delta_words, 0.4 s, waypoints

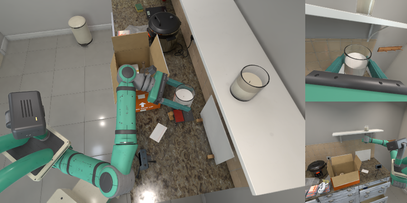R 148 664 351, 92 31 -22, -23 0 -97, 81. Camera 1240, 0 89 46, 100 0 0

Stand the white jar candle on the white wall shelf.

R right 2 up 146 away 42 ccw 11 close 10
